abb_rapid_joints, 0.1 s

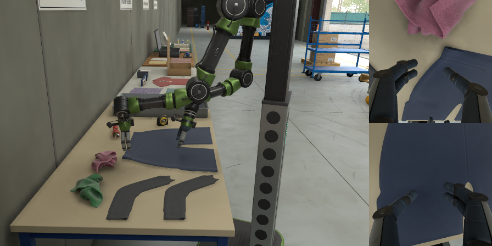R joints -58 0 84 18 -54 116, 332 157 908, 33 -5 -94, 31 -94 16, 52, tips 0 -35 145, 12 34 146, -12 34 146. L joints 24 15 68 45 -85 89, 541 332 924, 0 -9 -100, 45 -89 8, 51, tips 0 35 145, 12 -34 146, -12 -34 146. Torso joints 832. Base. Camera -242 1648 1556, 33 -89 -32, -94 -35 2
T_ROB_R: MoveAbsJ [-58.5,0.3,84.3,17.8,-53.9,116.0], vmax, fine, tool0;
T_ROB_R: g_MoveTo 51.8;
T_ROB_R: Set_thumb [0.0,-35.0,145.0];
T_ROB_R: Set_index [11.5,33.9,146.4];
T_ROB_R: Set_middle [-11.5,33.9,146.4];
T_ROB_L: MoveAbsJ [24.3,15.1,68.0,44.7,-84.9,88.6], vmax, fine, tool0;
T_ROB_L: g_MoveTo 51.3;
T_ROB_L: Set_thumb [0.0,34.8,145.1];
T_ROB_L: Set_index [11.5,-33.6,146.5];
T_ROB_L: Set_middle [-11.5,-33.6,146.5];
Set_torso [831.9];
Set_base [0.0,0.0,0.0];

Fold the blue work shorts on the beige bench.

T_ROB_R: MoveAbsJ [-65.3,2.2,80.2,20.3,-52.2,123.3], vmax, fine, tool0;
T_ROB_R: g_MoveTo 52.0;
T_ROB_R: Set_thumb [0.0,-35.2,145.0];
T_ROB_R: Set_index [11.5,34.2,146.5];
T_ROB_R: Set_middle [-11.5,34.2,146.5];
T_ROB_L: MoveAbsJ [20.8,16.2,64.7,44.8,-82.3,86.8], vmax, fine, tool0;
T_ROB_L: g_MoveTo 51.8;
T_ROB_L: Set_thumb [0.0,35.1,145.2];
T_ROB_L: Set_index [11.5,-34.0,146.5];
T_ROB_L: Set_middle [-11.5,-34.0,146.5];
Set_base [-0.1,0.0,0.0];
